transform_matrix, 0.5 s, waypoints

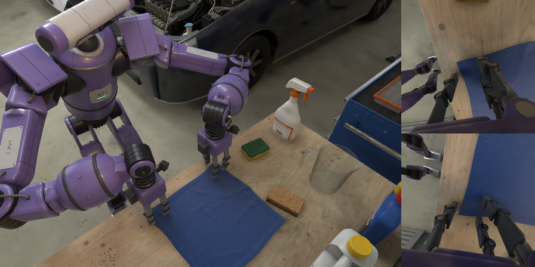R 521 -77 33, 0 0 -100, 100 5 0, 50. L 512 188 34, 0 0 -100, 100 5 0, 50. Camera 952 -231 831, -53 44 -72, 63 78 0
right matrix: -0.055 0.998 0.003 0.521 0.998 0.055 0.002 -0.077 0.002 0.003 -1.000 0.033; gripper: 0.050
left matrix: -0.053 0.999 0.001 0.512 0.999 0.053 0.001 0.188 0.001 0.001 -1.000 0.034; gripper: 0.050

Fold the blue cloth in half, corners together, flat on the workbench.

right matrix: -0.057 0.998 0.006 0.524 0.998 0.057 0.001 -0.076 0.001 0.006 -1.000 0.023; gripper: 0.014
left matrix: -0.057 0.998 -0.004 0.514 0.998 0.057 -0.001 0.187 0.000 -0.004 -1.000 0.024; gripper: 0.014
